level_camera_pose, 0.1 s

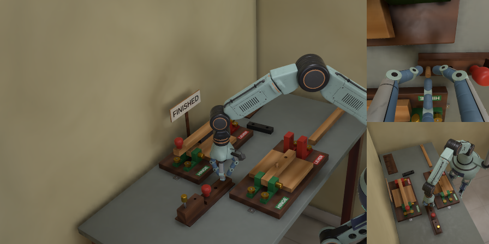R 53 1098 1381, 1 100 0, -94 0 -33, 24, tips 0 -20 146, 17 10 147, -17 10 147. Base. Camera 1150, -5 52 85, 100 9 0
R513774595501600500406500467024t500500500i500500500m500500500 B500500500

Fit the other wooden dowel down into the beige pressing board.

R513774595501600500406500467015t500503500i496497500m505497500
